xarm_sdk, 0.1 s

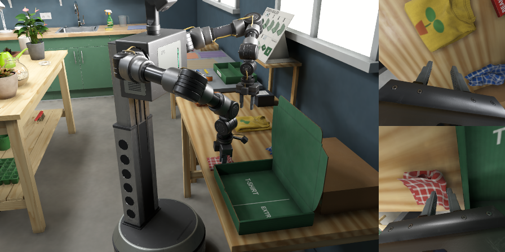R 469 -148 857, -13 18 -98, 57 -79 -22, 26. L 442 242 981, 0 0 -100, 100 -7 0, 45. Base. Camera 987 -1444 1658, -43 81 -41, 89 46 -2
right.set_servo_cartesian([469.0, -147.6, 856.7, -167.5, 0.0, 35.6])
right.set_gripper_position(198)
left.set_servo_cartesian([442.3, 241.5, 981.0, -180.0, 0.1, 85.8])
left.set_gripper_position(350)
base.move(0.0, 0.0, 0.0)

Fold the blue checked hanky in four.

right.set_servo_cartesian([469.9, -147.1, 879.7, -170.4, 0.2, 35.1])
right.set_gripper_position(221)
left.set_servo_cartesian([441.9, 241.5, 981.3, -180.0, 0.1, 85.8])
base.move(-0.1, 0.0, 0.0)
